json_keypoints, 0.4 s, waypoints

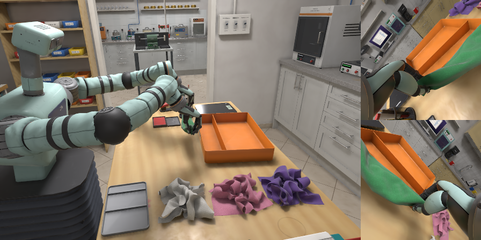R 615 -73 1034, -2 0 -100, 100 -5 -2, 1, tips 13 30 105, 17 44 106, 4 43 106. L 631 145 1043, -2 0 -100, -100 5 2, 3, tips 12 -26 106, 18 -41 105, 4 -42 106. Base. Camera 476 -868 1448, 11 90 -41, 99 -13 -3
{"right": {"points": [618.3, -72.2, 1153.6, 604.9, -72.0, 1033.9, 626.0, -73.1, 1033.4], "thumb": [13.0, 29.8, 105.1], "index": [17.5, 44.1, 105.8], "middle": [3.5, 43.1, 105.5]}, "left": {"points": [633.0, 144.9, 1163.0, 619.3, 145.7, 1043.3, 641.9, 144.6, 1042.8], "thumb": [11.7, -26.3, 105.5], "index": [18.4, -41.4, 105.3], "middle": [4.0, -41.5, 105.7]}, "base": [0.0, 0.0, 0.000]}

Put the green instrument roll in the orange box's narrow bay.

{"right": {"points": [702.4, -59.5, 1136.4, 690.5, -58.3, 1016.6, 710.4, -60.2, 1016.2], "thumb": [14.0, 42.7, 101.1], "index": [16.8, 36.1, 102.8], "middle": [4.1, 39.5, 104.0]}, "left": {"points": [723.3, 155.6, 1144.1, 712.5, 156.7, 1024.1, 732.4, 154.9, 1024.0], "thumb": [13.6, -40.3, 101.6], "index": [16.5, -33.9, 102.7], "middle": [4.1, -37.5, 103.7]}, "base": [0.1, 0.0, 0.000]}
